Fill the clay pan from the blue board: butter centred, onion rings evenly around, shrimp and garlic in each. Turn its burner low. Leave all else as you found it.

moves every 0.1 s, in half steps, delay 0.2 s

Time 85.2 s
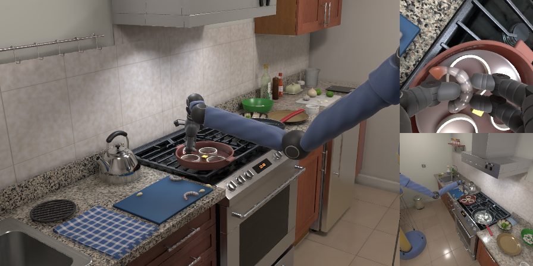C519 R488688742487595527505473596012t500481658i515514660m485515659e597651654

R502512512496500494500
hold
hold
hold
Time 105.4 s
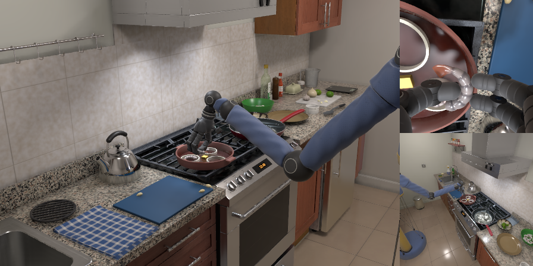C519 R500685724471596500443483420012t500481658i515515659m485516660e596664628

R557530536481510488500
R534540522478508485500
R515526510486504488500
hold
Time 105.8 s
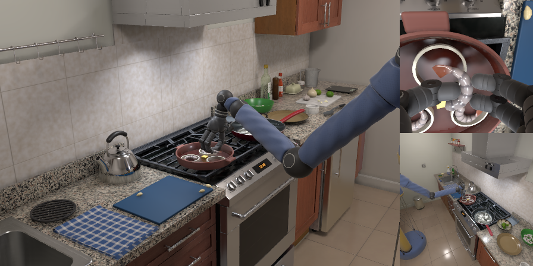C519 R514690733476596490435476427012t500481658i515515659m485516660e596662632

R502494496
hold
R503498497
R504512500
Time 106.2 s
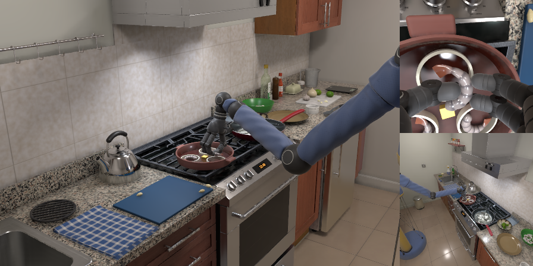C519 R515693734479597486434476429012t500481658i515515659m485516660e596660636

R506526500
R507530499
R505526498i500498500m500496498
R503518497
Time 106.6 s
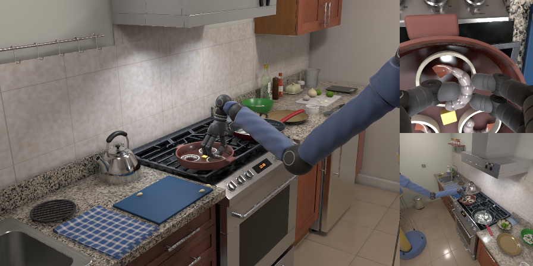C519 R515697734479597486434476429012t500481658i515515659m485516660e597661636

R503510497
R501504498
hold
hold
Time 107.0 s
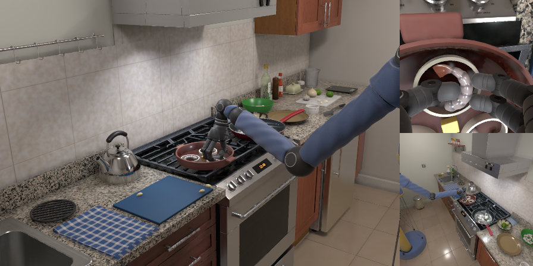C519 R516701734479597486434476429012t500481658i515515660m485515660e599663636

hold
Rt500501500i500499500m500498500
Rt500499500i500499500m500499500
R503496497t500498500i500502500m500502500
Rt500497500i500503500m500503500
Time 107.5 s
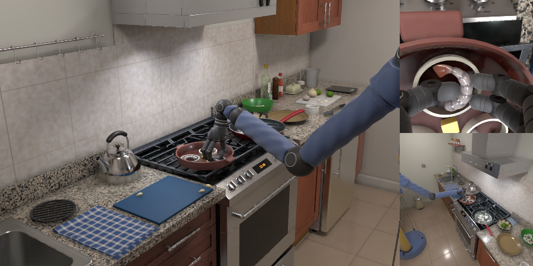C519 R515702734479597486434476429012t500481659i515515660m485515660e599663636

Rt500497500i500505500m500504500
Rm500503500
hold
Rt500499499
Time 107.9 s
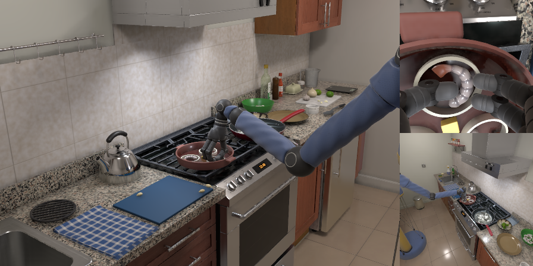C519 R516702734479597486434476429018t500478659i515518660m485518660e599663636

hold
hold
R503484499
R502466496502498501500
R500450489507494505500t500501501i500501500m500501500
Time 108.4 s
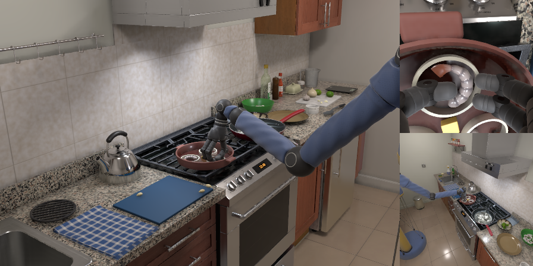C519 R516701734479597486434476429021t500477658i515520660m485519660e599663636

R501448481515490510500
R500452468522484515500
R496460451524480516500m500501500
R490470440523476513500
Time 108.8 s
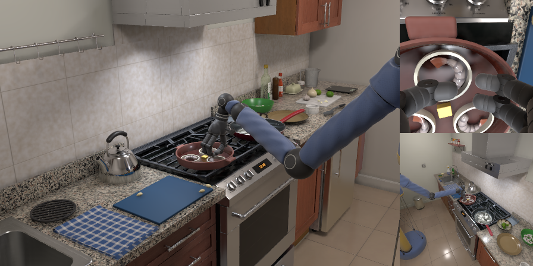C519 R515692732475596492439478424021t500477659i515520660m485520660e598664632

R488484435519472506500
R487492430517468500500
R485496425517466500500
R483496415517466500500
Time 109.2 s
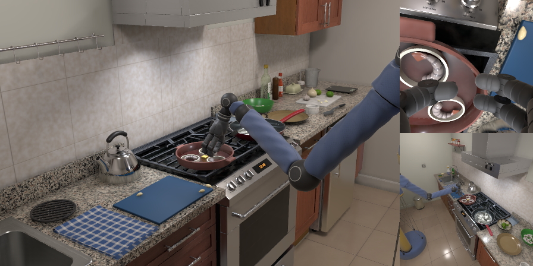C519 R513687720468595502456487411021t500477659i515521660m485521660e599670619

R484496412516468498500
R485500414516468498500
R486506417515466500500
R485512425512468496500
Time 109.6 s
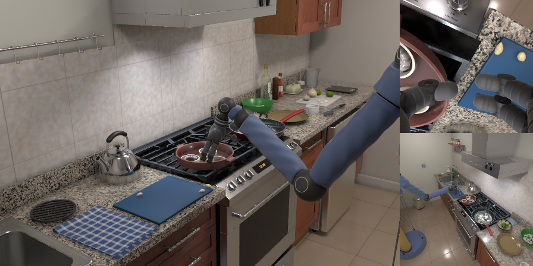C519 R509687702468595507478500402021t500477659i515521660m485521660e603674607

R485520429508468490500
R486528438504470484500
R487534443500472478500e496496505
R488538450499472476500
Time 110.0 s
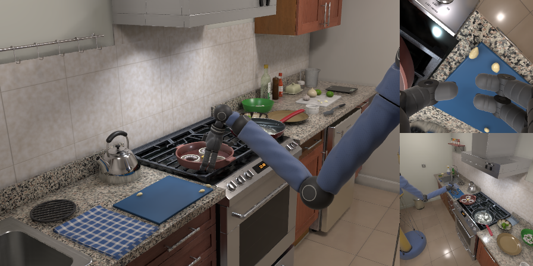C519 R506691687471595508502509400021t500477659i515521660m485521660e607678600

R490542455499474476500
R493532465499480482500
hold
R502498494
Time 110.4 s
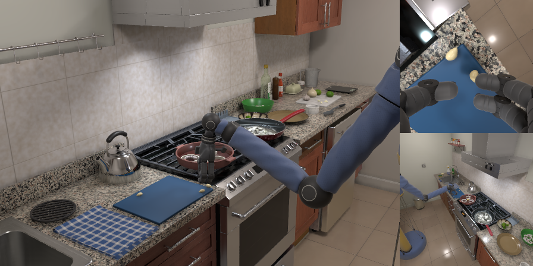C519 R503701677487599504523507403021t500477659i515521660m485521660e606677600

hold
R503496499
R501506498500502500500t500498500i500502500m500502500
R497524497500506500500
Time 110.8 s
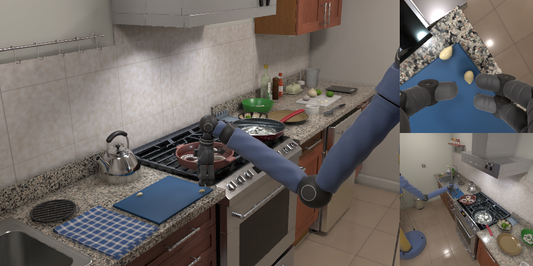C519 R503701676488599503525506403021t500477659i515521660m485521660e605677600

R497536497500508500500i500502500
R499538497
R503532497
R503520497
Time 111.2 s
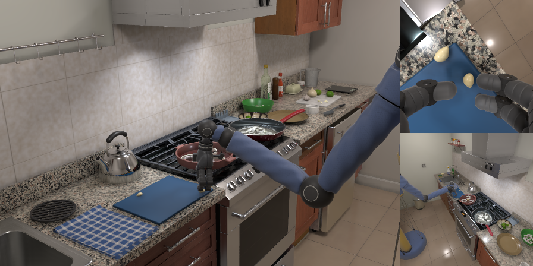C519 R502707675489599504521506402024t500476659i515522660m485523660e608678602

R502510496
hold
hold
R503496499
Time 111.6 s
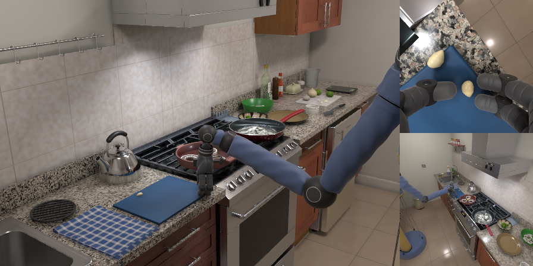C519 R502712675489599504521506402025t500476659i515523660m485523660e611680604

hold
Rt500506500i500495500m500495500
hold
Rm500495500
Rt500504500i500495500m500495500
Ri500495500m500495500
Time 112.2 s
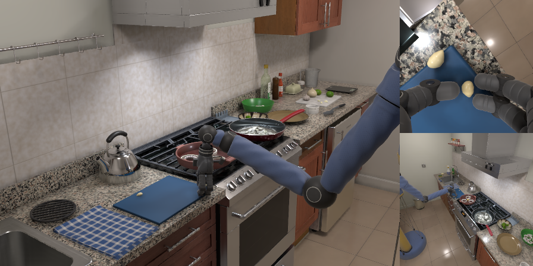C519 R502712675489599504521506402016t500480659i515519660m485519660e611680604

Rt500503500m500495500
Rt500504500i500495501m500495500
Rt500499499i500495500m500495500
Rt500500499i500500499m500499499
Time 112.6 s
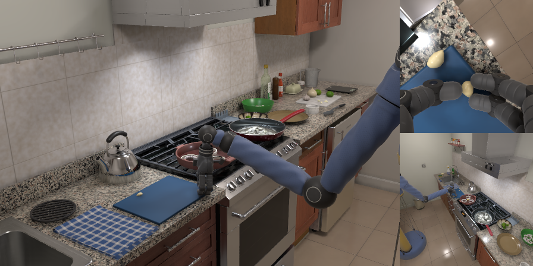C519 R502712675489599504521506402008t500483659i515514660m485514660e611680604

Rt500502497i500499498m500498498
Rt500504498
Rm500498499
Ri500498500
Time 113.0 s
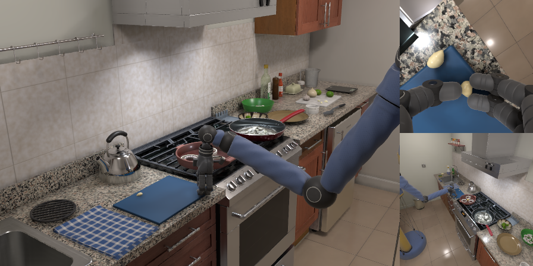C519 R502712675489599504521506402007t500483658i515513659m485512660e611680604

hold
hold
R503490499i500497499
R503482499
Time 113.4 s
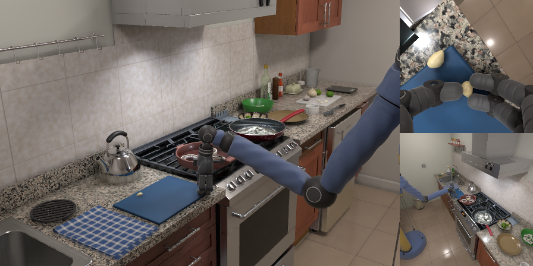C519 R502712675489599504521506402007t500484658i515513660m485513660e611680604

R501466503499502502500
R500454506499504502500
R500450517500512504500
R498452527501522507500
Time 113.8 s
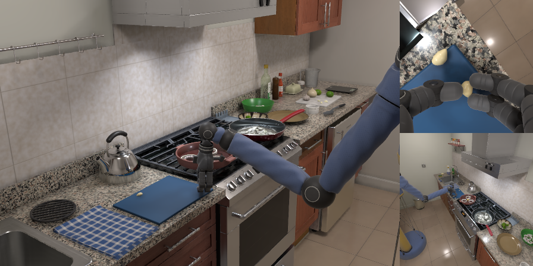C519 R502708676488599503520506402006t500484658i515513660m485513660e609679603

R497458533500530511500
R496460537501534513500
R496462542501536513500
R496462546501536513500
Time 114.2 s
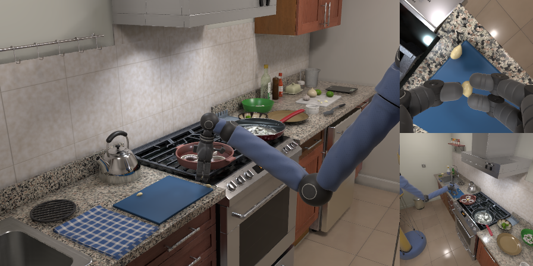C519 R501699682483598506503506400006t500484658i515513660m485513660e607677605

R496464548501536513500
R494468552499536513500
R493472553496536509500t500502500i500497498m500497498
R492478553496536505500
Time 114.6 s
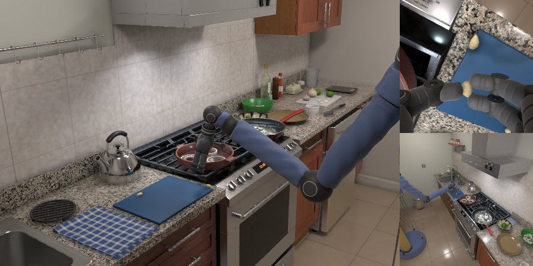C519 R499692692476596512476506403006t500484658i515513660m485513660e609678612

R491484555493538501500
R491488555492538499500
R490490556492536499500
R491492559492536499500
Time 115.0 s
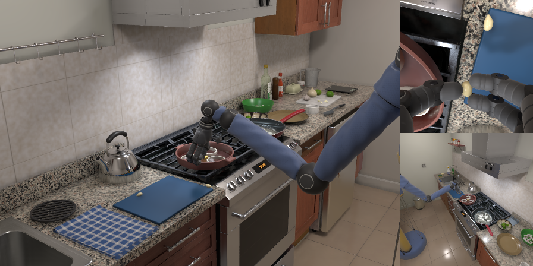C519 R497689704477596513450500413007t500484659i515513660m485513660e608674622

R491494559492536499500
R491494559492536499500
R493496560490538498500
R491496559490538498500
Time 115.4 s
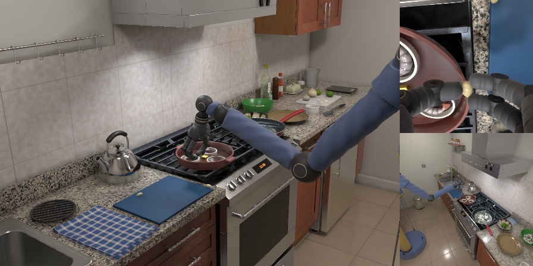C519 R494688717483598512429496430007t500484659i515513660m485513660e605668633

R491496555493536497500
R493498549493536497500
R493500549491536496500
R490506550490534494500
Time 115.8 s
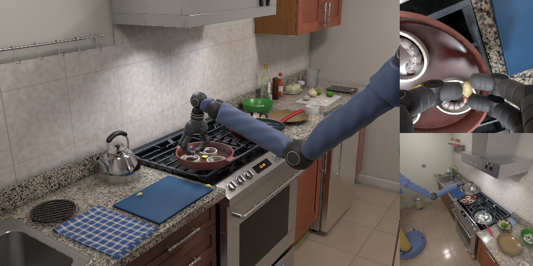C519 R492689730488599509412494452007t500484659i515513660m485513660e600659644

R490518546487532488500
R493524538486528486500
R498514521493516491500
hold
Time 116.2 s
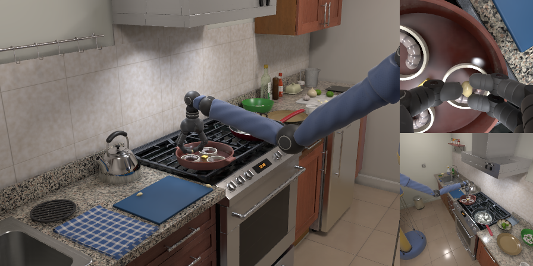C519 R490692740497600502403498476007t500484659i515513660m485513660e594647655

hold
hold
R503496497500500500500
hold
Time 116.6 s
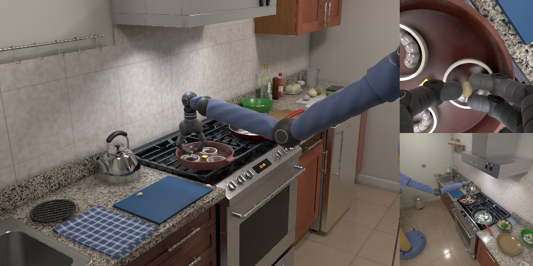C519 R490694742500600500402500481007t500484659i515513659m485513660e591641658

R503504499
R505516498
R508526497
R506528496
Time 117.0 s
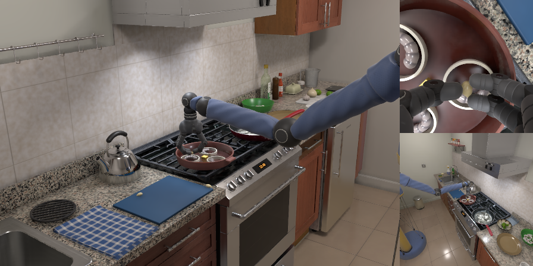C519 R490695742500600500402500481007t500484659i515513659m485513660e591641658

R503522497
R503514497
R503506497
hold
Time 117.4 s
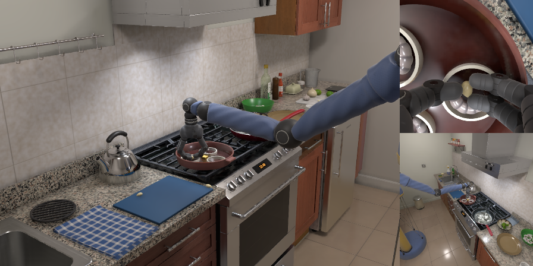C519 R491701742500600500402500481007t500484659i515513659m485513660e592642658

hold
Ri500498499
Rt500501500i500499500m500499500
Rt500499500i500501500m500501500
Rt500498500i500502500m500502500
Rt500496500i500504500m500504500
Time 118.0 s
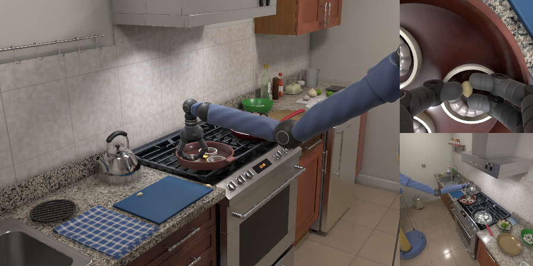C519 R491702742500600500402500481007t500484659i515513660m485513660e592643658

hold
Rt500497500
Rt500498500
R503492497t500498500
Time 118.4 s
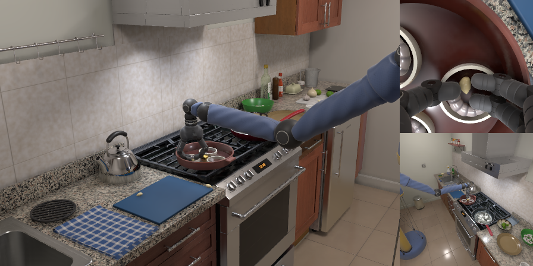C519 R491702742500600500402500481013t500481659i515516660m485516660e592643658

R503476497
R502458494503498503500t500501500m500501499
R505448487507492509500i500501500
R512450477514486514500m500501500
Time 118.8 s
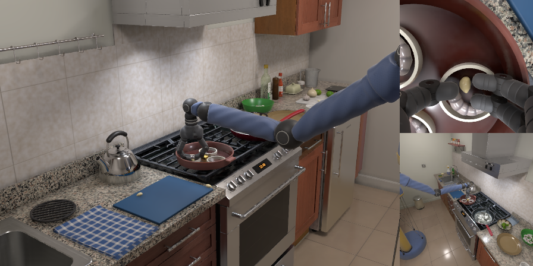C519 R491701742500600500402500481016t500479659i515517660m485517661e592643658

R518458462517480518500
R522466446517478518500
R526478441514472512500
R525488439513468505500
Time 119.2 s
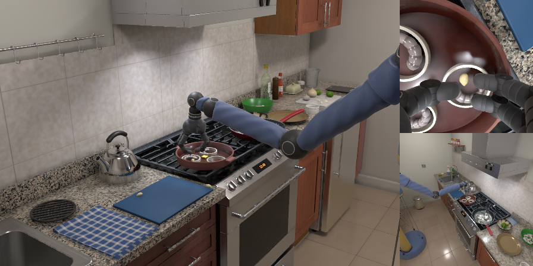C519 R492691738490599508404493471015t500480659i515518660m485518660e598654651

R524494434510466502500
R527498427510466502500
R530498421510466502500
R530498420510466502500
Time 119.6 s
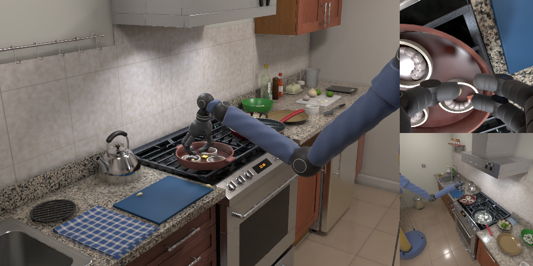C519 R497688725481597515414491450015t500480659i515518660m485518660e606667639

R527502423510466502500
R527510427509466499500
R524516434506466496500
R523524438501468492500
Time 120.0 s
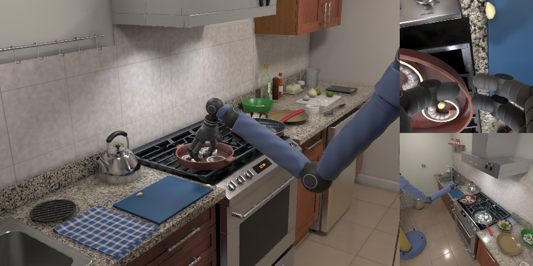C519 R502688709475595517429494430015t500480659i515518660m485518660e614677625

R519530443497470486500
R517536447495472481500
R514538454494472478500
R511538461493476480500
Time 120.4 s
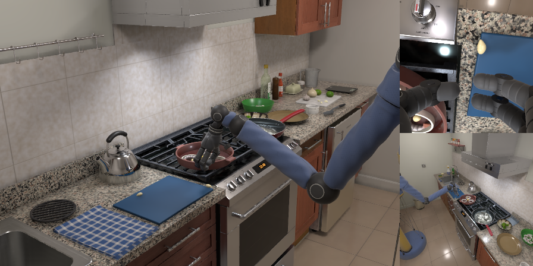C519 R507694696477596513448499415015t500480659i515518660m485518660e616681613

R509522478496486488500
hold
hold
R501494498
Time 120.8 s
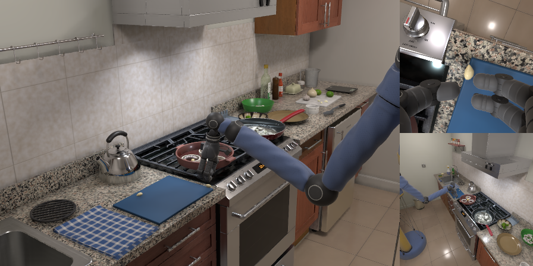C519 R509702688488599507462502407015t500480659i515518660m485518660e614681610

hold
hold
hold
R501496498
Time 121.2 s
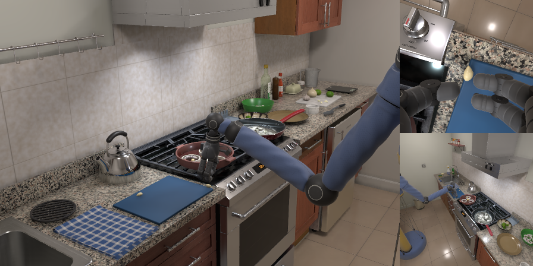C519 R509702688488599507463502407015t500480659i515518660m485518660e614680610

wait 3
R502516496t500495500i500506500m500506500
R502534496
R503540497i500505500
R503534499
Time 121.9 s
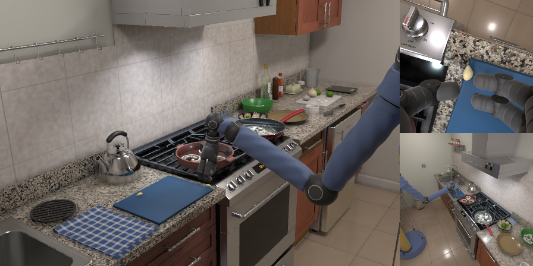C519 R509703688488599507463502407017t500479659i515519660m485519660e614681610

R503526499
R503516499
hold
R503500497
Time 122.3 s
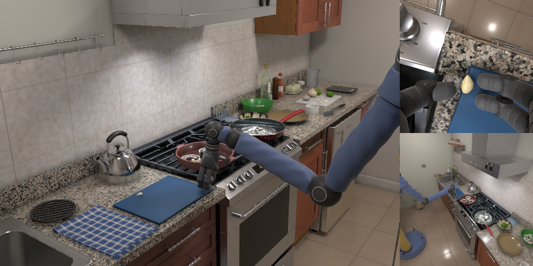C519 R509711688488599507462502407026t500475658i515524660m485524660e618682611

hold
hold
Rt500505500i500497501m500495500
Rt500506500i500496501
Rm500495500
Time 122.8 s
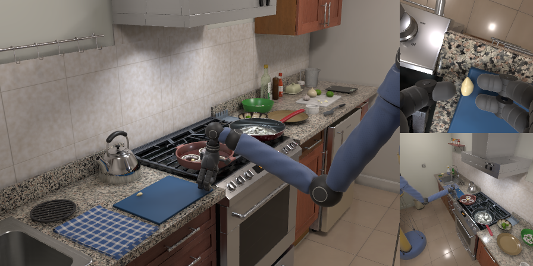C519 R509712688488599506462502407026t500475658i515523659m485524660e618682612

Rt500504500i500496501m500495500
Ri500496501m500495500
Rt500503500i500496501m500495500
Rt500503500i500496501m500495500
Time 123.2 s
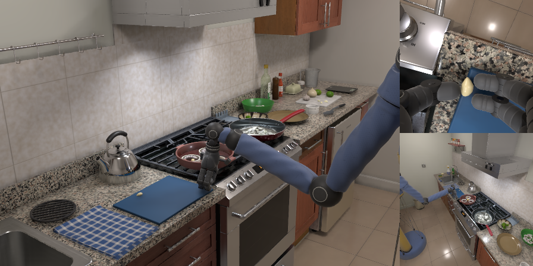C519 R509712687488599506462502407014t500481659i515518659m485517660e618682611

Rt500504500i500496501m500495500
Rt500504500i500496501m500495500
Rt500499500i500501501m500494500
Rt500500499i500499500m500499499
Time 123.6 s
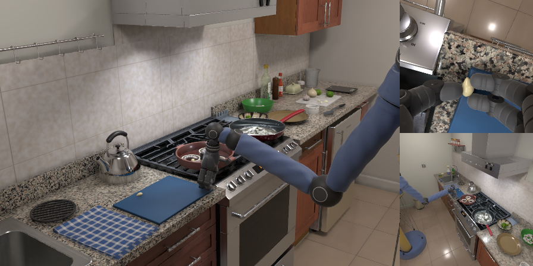C519 R509712687488599506462502407006t500484659i515514659m485512661e618682611

Rt500502498i500498499m500498498
Ri500499499m500500498
Rt500504498i500498500m500498499
Rm500498499
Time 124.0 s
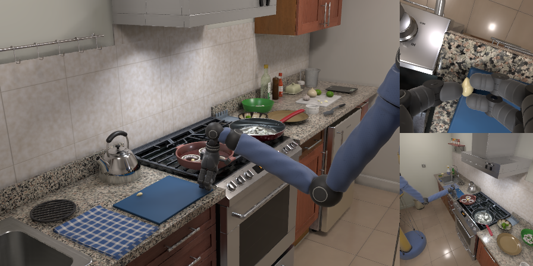C519 R509712687488599506462502407006t500484659i515513659m485511660e618682612

hold
hold
R503492499
R503484499
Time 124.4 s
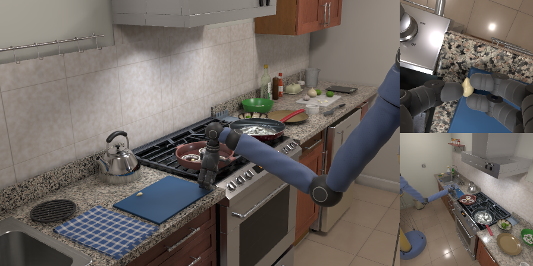C519 R509712687488599507462502407005t500485658i515513659m485511660e618682612

R502468501499500502500
R505454504501502503500
R507444516501510507500
R512442529503518510500
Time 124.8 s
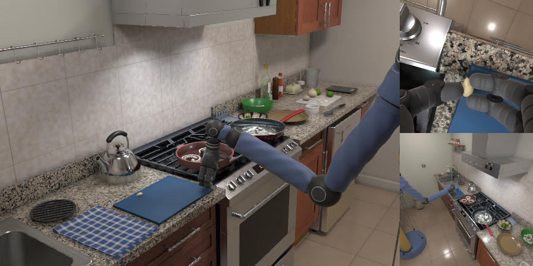C519 R509708688487599506462501407005t500485658i515513660m485511660e617682611

R513442542503526514500
R516444552505530515500
R519450560504532517500t500502499i500497498
R520456567505532515500
